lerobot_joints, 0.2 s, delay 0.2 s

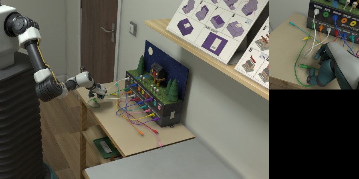R joints -34 44 114 6 -40 80, 340 -389 52, 24 31 -92, 78 -62 0, 16, tips 17 24 106, 18 66 108, 6 43 74, -10 40 66, -21 39 60. Torso joints 424. Base. Camera -1148 -1362 1067, 79 39 -47, 48 -88 8
{"j1.pos": -33.7, "j2.pos": 43.6, "j3.pos": 114.2, "j4.pos": 6.5, "j5.pos": -39.8, "j6.pos": 80.3, "grip.pos": 17, "thumb_x.pos": 17.0, "thumb_y.pos": 23.9, "thumb_z.pos": 106.3, "index_x.pos": 17.6, "index_y.pos": 66.3, "index_z.pos": 107.6, "middle_x.pos": 6.2, "middle_y.pos": 43.3, "middle_z.pos": 73.7, "ring_x.pos": -9.8, "ring_y.pos": 40.1, "ring_z.pos": 66.0, "little_x.pos": -20.9, "little_y.pos": 38.6, "little_z.pos": 59.6, "t1.pos": 424.1, "forward.pos": 0.0, "left.pos": 0.0, "turn_left.pos": 0.0}

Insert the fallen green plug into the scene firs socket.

{"j1.pos": -33.4, "j2.pos": 43.8, "j3.pos": 111.6, "j4.pos": 13.6, "j5.pos": -33.1, "j6.pos": 70.6, "grip.pos": 8, "thumb_x.pos": 17.1, "thumb_y.pos": 29.5, "thumb_z.pos": 105.8, "index_x.pos": 18.0, "index_y.pos": 62.2, "index_z.pos": 106.8, "middle_x.pos": 6.2, "middle_y.pos": 43.3, "middle_z.pos": 74.0, "ring_x.pos": -9.8, "ring_y.pos": 40.2, "ring_z.pos": 65.6, "little_x.pos": -20.7, "little_y.pos": 39.1, "little_z.pos": 58.9, "t1.pos": 424.1, "forward.pos": 0.0, "left.pos": 0.0, "turn_left.pos": 0.0}
